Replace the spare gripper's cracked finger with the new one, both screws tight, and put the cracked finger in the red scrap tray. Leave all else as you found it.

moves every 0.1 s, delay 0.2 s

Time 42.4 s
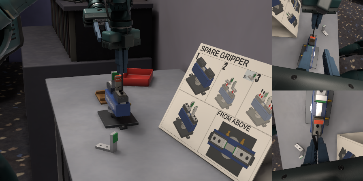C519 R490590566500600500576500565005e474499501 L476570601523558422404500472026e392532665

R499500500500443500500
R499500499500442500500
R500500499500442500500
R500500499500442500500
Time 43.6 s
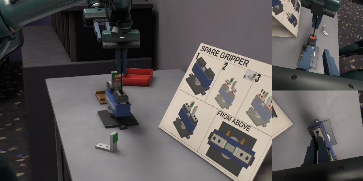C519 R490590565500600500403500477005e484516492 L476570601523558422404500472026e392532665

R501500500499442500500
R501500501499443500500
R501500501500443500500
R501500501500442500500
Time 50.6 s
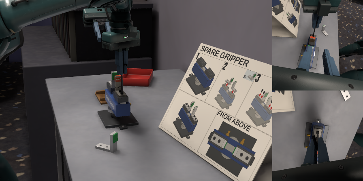C519 R490590565500600500429500429005e485517492 L476570601523558422404500472026e392532665

R501500502499443500500e501506501
R501500502500443500500
R500500502500442500500
R499500502499441500500
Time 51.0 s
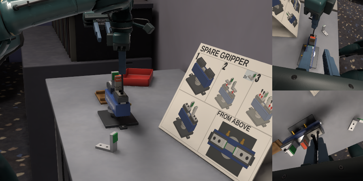C519 R491590566500600500510500401005e486521491 L476571601523558422404500472026e392532665

R499500502499442500500e501506502
R499501501500446500500
R499500501500467500500
hold
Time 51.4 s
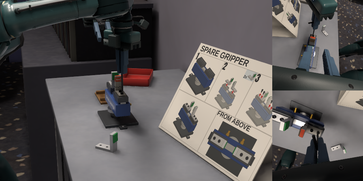C519 R490590566500600500578500437005e486525492 L476570601523558422404500472026e392532665

R500500500500498500500
hold
hold
R500496500500506500500
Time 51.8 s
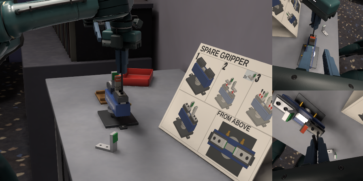C519 R490590567500600500593500463005e487526492 L476570601523558422404500472026e392532665

R500493500500515500500
R501494500500533500500e498491500
R501498499500550500500e498490500
R501499499500556500500
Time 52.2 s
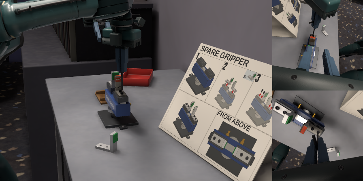C519 R490588566500600500585500447005e486525491 L476570601523558422404500472026e392532665

R501499499501557500500
R500500498501558500500
R500500498500558500500e497490500
R500499498500558500500
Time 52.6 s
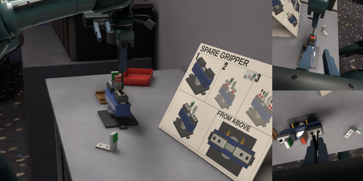C519 R491588566500600500526500403005e486521491 L476570601523558422404500472026e392532665

R499499498500559500500
R499500499501558500500
R499499499501558500500e496488501
R498499499500558500500
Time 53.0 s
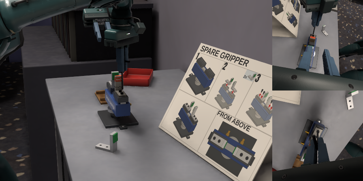C519 R490588565500600500432500427005e485517491 L476570601523558422404500472026e392532665

R498499500500558500500
R498500500501558500500
R498500500501558500500e494486504
R498499501500558500500
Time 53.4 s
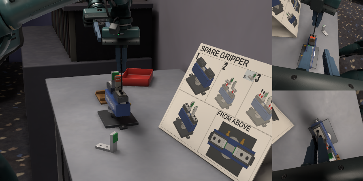C519 R490588565500600500400500495005e483512492 L476570601523558422404500472026e392532665

R499499501500558500500
R499500501501558500500
R499500501501559500500e491486508
R499499501500558501500
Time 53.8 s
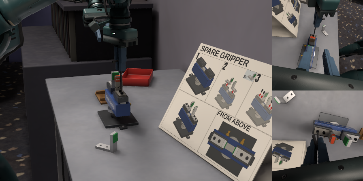C519 R489588565500600500443500582005e480507495 L476570601523558422404500472026e392532665

R500499502500558500500
R500499502500558500500
R500499502500557500500e487486511
R501500501500551500500
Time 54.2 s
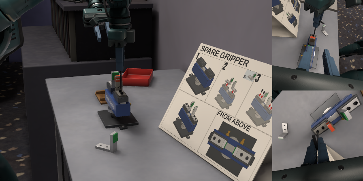C519 R489588566500600500528500596005e476501498 L476570601523558422404500472026e392532665

R501500501501542500500
R501502501501525500500
R500503500
R500502500
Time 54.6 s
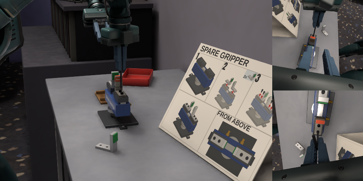C519 R489587566500600500581500559005e471496502 L476570601523558422404500472026e392532665

hold
hold
R499501499
hold
R500503499
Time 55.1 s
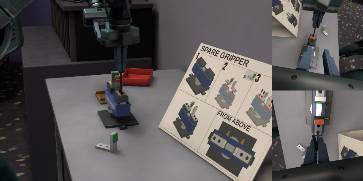C519 R489588566500600500585500553005e471496503 L476570601523558422404500472026e392532665

R500504500
R500503500
hold
hold
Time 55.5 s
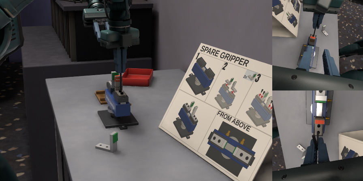C519 R489590566500600500585500553005e471496503 L476570601523558422404500472026e392532665

R500501499499477500500
R499501499499454500500
R499500499500446500500
R500500498500446500500
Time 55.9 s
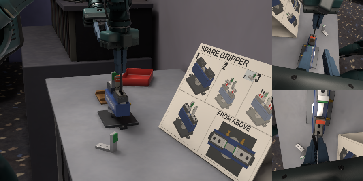C519 R489590566500600500576500564005e472497502 L475570601523558422404500472026e392532665

R500500498500446500500
R500500499500445500500e508510492
R500500499499446500500
R501500498499446500500
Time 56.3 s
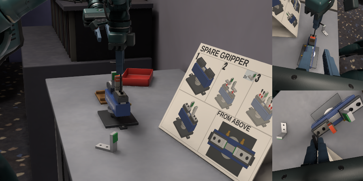C519 R489590565500600500504500600005e477503497 L476570601523558422404500472026e392532665

R501501499500446500500
R501501499500445500500
R502500499500445500500
R502500500500446500500e505510495
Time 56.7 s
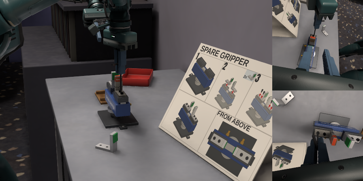C519 R489590565500600499436500577005e481508494 L476570601523558422404500472026e392532665

R502500500500446500500
R501500500500445500500
R501500501500445500500
R501500501499445500500e502507499
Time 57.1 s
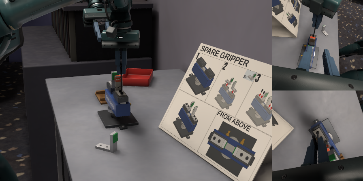C519 R490590564500600500400500494005e483514492 L476570601523558422404500472026e392532665

R502500501499446500500
R501500501500446500500
R501501501500446500500
R500500502500445500500
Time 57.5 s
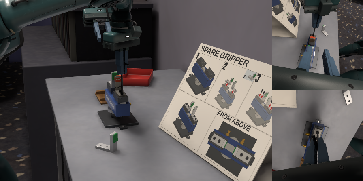C519 R490590565500600500438500421005e485518492 L476570601523558422404500472026e392532665

R499500502500445500500e501504501
R499500502499446500500
R499500502499445500500
R499501501500450500500
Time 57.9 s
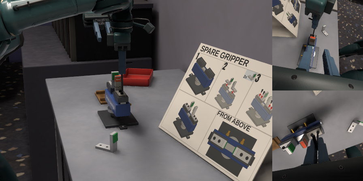C519 R490590566500600500516501401005e486521491 L476570601523558422404500472026e392532665

R500500500500469500500
R500500500500489500500
hold
hold
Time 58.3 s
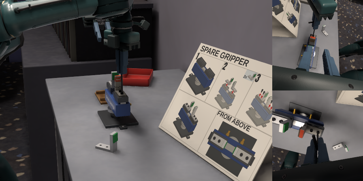C519 R490590566500600500575500434005e486524491 L476570601523558422404500472026e392532665

R500499500500506500500
R500498500500515500500
R500498499500533500500
R500499499500549500500e498491500
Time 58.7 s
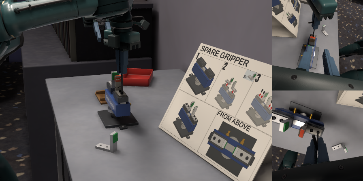C519 R490590566500600500574500432005e486524491 L476570601523558422404500472026e392532665

R500499499500556500500
R500499499501558500500
R500500498501559500500
R500500498500559500500e497490501
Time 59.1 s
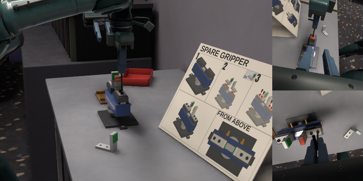C519 R490590566500600500528500404005e486521492 L476570601523558422404500472026e392532665

R500499499500558500500
R500500499500558500500
R499500499501558500500
R499500500501559500500e495487503
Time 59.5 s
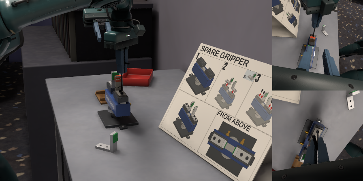C519 R490589565500600500434500425005e484517492 L476570601523558422404500472026e392532665

R499499500500558500500
R499499500500558500500
R499500500500558500500
R499500500500558500500
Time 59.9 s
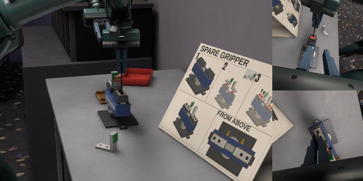C519 R490589565500600500400500505005e483512493 L476570601523558422404500472026e392532665

R499500501500558500500e492486507
R500499501501558500500
R500499501501558500500
R500500501500558500500
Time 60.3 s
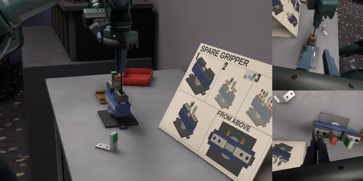C519 R489589565500600500441500581005e480507495 L476570601523558422404500472026e392532665

R500500501500558500500
R500499501500555500500e489486510
R500500501500545501500
R501500501500532500500
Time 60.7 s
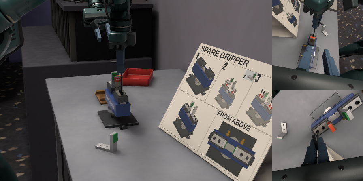C519 R490589565500600500527500596005e476502498 L476570601523558422404500472026e392532665

R501502500500516500500
R500503500
hold
R500501500500500500500
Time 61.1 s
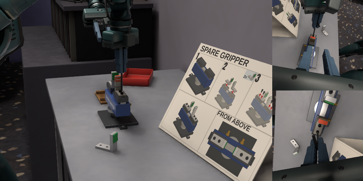C519 R490590566500600500570500571005e473498501 L476570601523558422404500472026e392532665

R500500500
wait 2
R501500499
R501502498
R501504498
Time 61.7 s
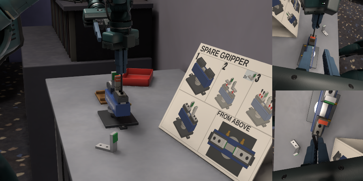C519 R490590566500600500570500571005e473499501 L476570601523558422404500472026e392532665

R500505499
R500504499
hold
hold
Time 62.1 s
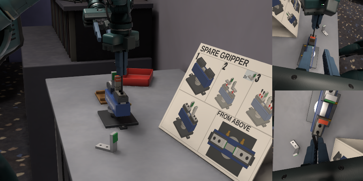C519 R490591565500600500570500571005e474499501 L475570601523558422404500472026e392532665

R500501499500476500500
R500501499499453500500
R500501498499445500500
R500501498500444500500
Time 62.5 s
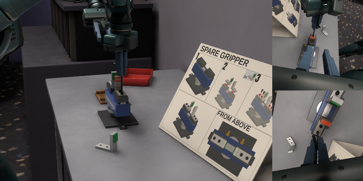C519 R490592565500600500551500586005e475500500 L475570601523558422404500472026e392532665

R500501498500444500500e508511492
R500501498499444500500
R501501498499444500500
R501501498499444500500
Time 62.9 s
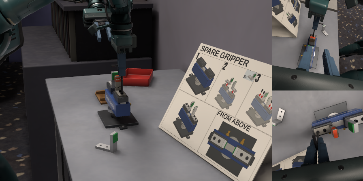C519 R490592565500600501479499598005e479506496 L476570601523558422404500472026e392532665

R501501498499444499500
R501501498498444499500
R501501497498444500500e504509497
R502501498499445500500
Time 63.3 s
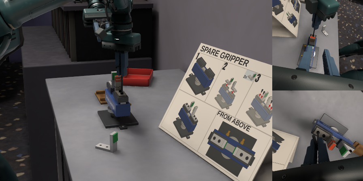C519 R490592565500600501408500538005e482511493 L475570601523558422404500472026e392532665

R502501499499444499500
R502501499499444499500
R501501499499445500500
R501501500499446500500e502507499
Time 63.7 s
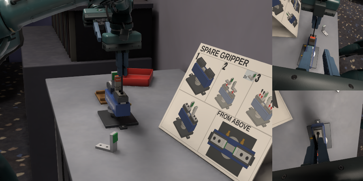C519 R490592564500600500411500455005e484516492 L475570601523558422404500472026e392532665

R500501500499445500500
R500501500499444500500
R500501499499444500500
R499501499499444500500
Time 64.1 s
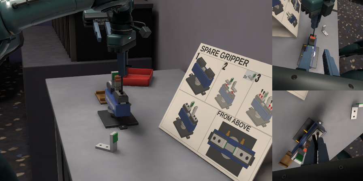C519 R491591565500600501474501403005e485520491 L475570601523558422404500472026e392532665

R499501499498444500500e501505501
R499501498498444500500
R499501498498445500500
R500501497497449500500
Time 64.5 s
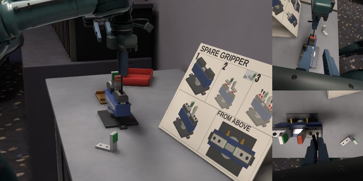C519 R491591566501600502557501418005e486523490 L476570601523558422404500472026e392532666

R501501498498468500500
hold
R501501498499499499500
hold
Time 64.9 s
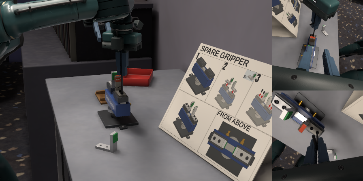C519 R490591565499600501593501464005e487526490 L475570601523558422404500472026e392532665

hold
R502497498499506500500
R502494498499515500500
R502494498499534499500e498490502
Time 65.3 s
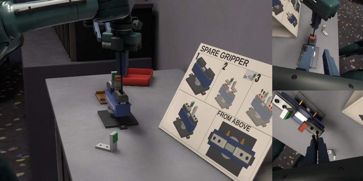C519 R490591565499600501593501463005e487526490 L475570601523558422404500472026e392532665

R501497499499551499500e497488502
R500498500500557500500
R500499500501558500500
R500500500501558500500
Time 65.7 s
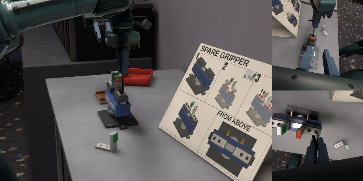C519 R491590564500600500558500418005e486523490 L476570601523558422404500472026e392532665

R499500500501559500500e497489501
R499500499501559500500
R499499500501558500500
R499499500500557500500
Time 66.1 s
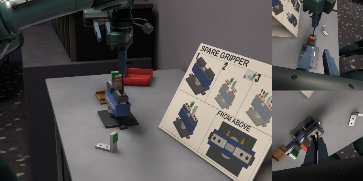C519 R491590564500600500483500401005e485519491 L476570601523558422404500472026e392532665

R499500500500558500500e496489503
R499500500501559500500
R499499500501558500500
R499500501500558500500e494487505
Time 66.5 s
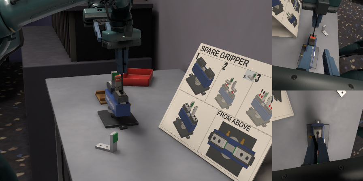C519 R490589564500600500408500462005e484515492 L476570601523558422404500472026e392532665

R499500502501559500500
R499500501501559500500
R499500500500558501500
R500499501500558500500e492486508
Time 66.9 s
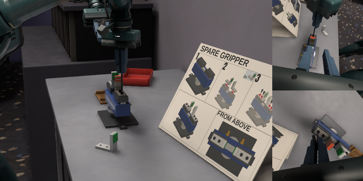C519 R490589565500600500412500548005e482510494 L476570601523558422404500472026e392532665

R500499502500558500500
R500499501501558500500
R501500501501558500500
R501500501500559500500e488486511
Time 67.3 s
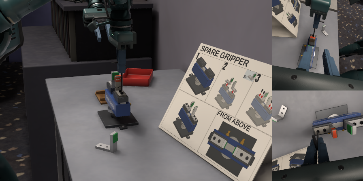C519 R490589565500600500481500598005e479504496 L475570601523558422404500472026e392532665

R500500501500558500500
R500499501500551500500e494493505
R501500500500542501500
R501502499500525501500
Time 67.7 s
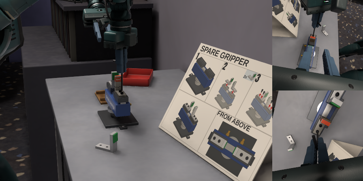C519 R490589565500600500564500577005e474499501 L475570601523558422404500472026e392532665

R500503500
hold
hold
hold
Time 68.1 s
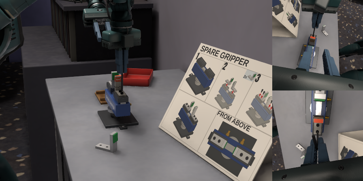C519 R490590565500600500584501554005e473498502 L476570601523558422404500472026e392532665

R500501500
R500501501
R500503501
R500505500
hold
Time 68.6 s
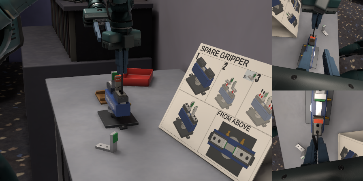C519 R490590565500600500584500554005e473498502 L476570601523558422404500472026e392532665

hold
R500504500500500500500
hold
R500503500
R500497499
R500489499
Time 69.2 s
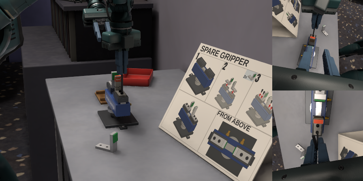C519 R490591566500600500584500554005e473498502 L475570601523558422404500472026e392532665

R500482500
R499482500
R500490500
R500497500
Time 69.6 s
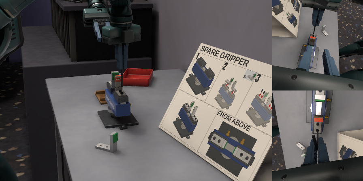C519 R490585565500600500584500554005e472497501 L476570601523558422404500472026e392532665

hold
hold
hold
R500510500
R500519499
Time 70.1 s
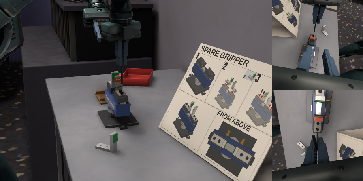C519 R490584565500600500584500554005e472495500 L476570601523558422404500472026e392532665

R500516499
R500508500
R500504500
hold
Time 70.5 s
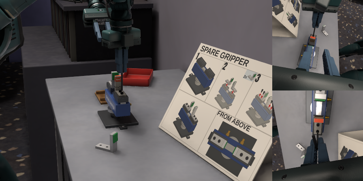C519 R490589565500600500584500554005e473498501 L476570601523558422404500472026e392532665

hold
hold
R500502500
R500505500
hold
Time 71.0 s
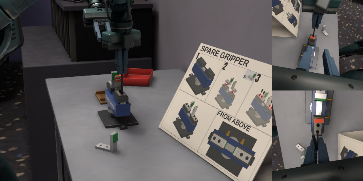C519 R490590565500600500584500554005e473498502 L476570601523558422404500472026e392532665

hold
hold
R500501500500476500500
R500501500500451500500
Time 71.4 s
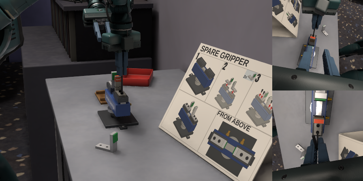C519 R490591565500600500584500554005e473499502 L476570601523558422404500472026e392532665

R500501500500443500500
R500501499500441500500
R500501499500441500500
R500501499500442500500
